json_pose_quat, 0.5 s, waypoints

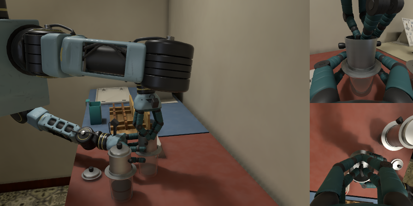R 337 -292 154, -8 -15 -99, -87 49 0, 0, tips 18 -5 131, 19 8 131, -19 10 131, -19 -11 131. L 342 -270 91, 42 -91 -4, -91 -42 0, 56, tips 19 35 131, 19 -37 131, -19 -39 131, -19 40 131. Base. Camera -188 -780 498, 71 63 -32, 66 -75 0
{"right": {"position": [0.337, -0.292, 0.154], "rotation": [0.074, 0.504, -0.860, 0.043], "gripper": 0.000, "thumb": [0.018, -0.005, 0.131], "index": [0.019, 0.008, 0.131], "middle": [-0.019, 0.010, 0.131], "ring": [-0.019, -0.011, 0.131]}, "left": {"position": [0.342, -0.270, 0.091], "rotation": [0.371, 0.607, -0.388, 0.586], "gripper": 0.056, "thumb": [0.019, 0.035, 0.131], "index": [0.019, -0.037, 0.131], "middle": [-0.019, -0.039, 0.131], "ring": [-0.019, 0.040, 0.131]}, "base": [0.000, 0.000, 0.000]}

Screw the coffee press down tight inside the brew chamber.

{"right": {"position": [0.331, -0.288, 0.153], "rotation": [0.080, 0.327, -0.941, 0.027], "thumb": [0.018, 0.023, 0.113], "index": [0.019, -0.031, 0.101], "middle": [-0.019, -0.031, 0.100], "ring": [-0.019, 0.030, 0.101]}, "left": {"position": [0.342, -0.271, 0.091], "gripper": 0.041, "thumb": [0.019, 0.015, 0.126], "index": [0.019, -0.006, 0.123], "middle": [-0.019, -0.007, 0.123], "ring": [-0.019, 0.008, 0.124]}}
